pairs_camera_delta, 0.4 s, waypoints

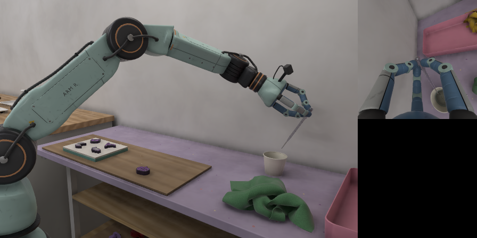R 376 -22 813, 82 55 -17, -57 80 -17, 4, tips 0 -8 145, 13 9 147, -6 2 145. Camera 357, 1 -98 -22

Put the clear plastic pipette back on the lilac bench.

position x=+0 y=+1 z=+1 rotation rx=+0.0 ry=+0.0 rz=-0.2 grip=-4 thumb thumb_x=+0 thumb_y=+7 thumb_z=-4 index index_x=-17 index_y=-11 index_z=-11 middle middle_x=+16 middle_y=-1 middle_z=-8
